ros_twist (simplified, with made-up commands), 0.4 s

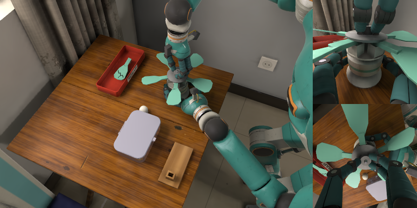R 478 -172 750, 0 2 -100, -69 72 2, 16, tips 0 -17 145, 12 17 147, -12 16 146. L 474 -169 678, 54 -83 -13, -84 -55 0, 68, tips 0 43 145, 12 -42 147, -12 -42 146. Base. Camera 460 446 1451, 9 -56 -82, -99 -9 -4

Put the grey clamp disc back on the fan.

right_twist: {linear: {x: 0.000, y: 0.000, z: 0.004}, angular: {x: 0.00, y: 0.00, z: 0.00}}
right_gripper: {position: 0.031}
right_thumb: {thumb_x: 0.000, thumb_y: -0.029, thumb_z: 0.001}
right_index: {index_x: 0.000, index_y: 0.028, index_z: 0.001}
right_middle: {middle_x: 0.000, middle_y: 0.028, middle_z: 0.001}
left_twist: {linear: {x: 0.000, y: 0.000, z: 0.000}, angular: {x: 0.00, y: 0.00, z: 0.00}}
left_gripper: {position: 0.054}
left_thumb: {thumb_x: 0.000, thumb_y: 0.000, thumb_z: 0.000}
left_index: {index_x: 0.000, index_y: 0.000, index_z: 0.000}
left_middle: {middle_x: 0.000, middle_y: 0.000, middle_z: 0.000}
cmd_vel: {linear: {x: 0.000, y: 0.000}, angular: {z: 0.000}}
